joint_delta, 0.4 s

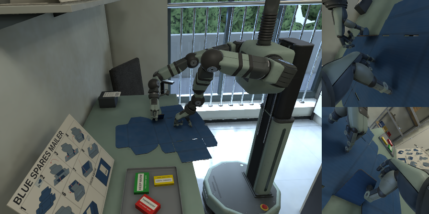R joints 85 -3 -3 27 -57 -35 -40, 589 -19 45, 1 6 -100, 4 100 7, 32, tips 12 9 91, 13 70 91, 5 37 62, -9 34 55. L joints 107 3 38 110 32 30 -7, 445 26 18, -10 -1 -99, -96 26 10, 58, tips 13 11 103, 13 -83 105, 5 -36 62, -8 -33 56. Torso joints 732. Base. Camera 599 1022 693, -3 -88 -48, -100 5 -2

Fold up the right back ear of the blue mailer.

R440468552432595437461499t500501499i500500500m500500500r500500501 L491496498490502481498485t500499500i501509502m500500501r500500500 B500500500
